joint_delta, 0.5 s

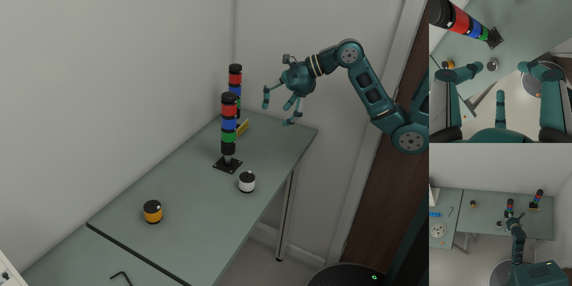R joints 22 -2 142 14 -79 164, 433 -107 254, 36 -11 -93, -93 2 -37, 72, tips 0 -44 152, 38 22 152, -38 22 152. Torso joints 831. Camera 515 754 718, 11 -82 -56, -99 -13 -1

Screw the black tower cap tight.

done
